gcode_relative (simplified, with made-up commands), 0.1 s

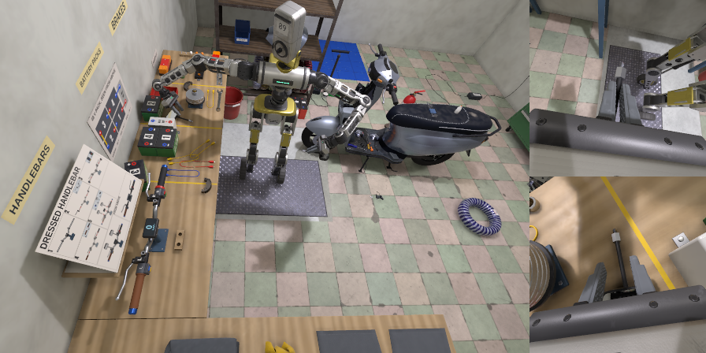R 115 -627 67, 14 56 -82, 97 -24 0, 36. L 356 219 109, 0 -71 -71, -100 0 0, 8. Base. Camera 1404 -158 1353, -55 7 -83, -5 99 12

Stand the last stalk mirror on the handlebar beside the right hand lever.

T1 G91 G1 X2.5 Y8.4 Z-13.1
T2 G91 G1 X0.0 Y0.0 Z0.0 A0.0 B0.0 C0.0 S0.0
